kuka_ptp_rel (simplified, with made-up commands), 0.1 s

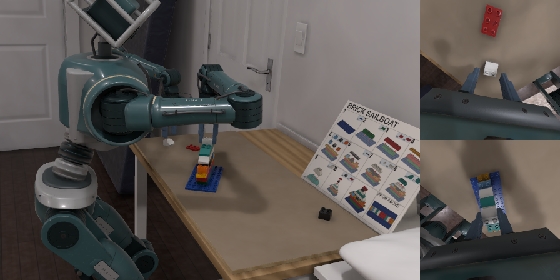R joints 95 20 -85 115 -84 94 29, 341 -16 141, 1 1 -100, 92 -40 0, 31. L joints 106 85 -114 141 -96 83 9, 281 301 62, 1 0 -100, -74 -68 -1, 46. Torso joints 325. Base. Camera -65 -1416 650, 27 91 -33, 96 -27 5

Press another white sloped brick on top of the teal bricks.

R: GRIP(20.9)
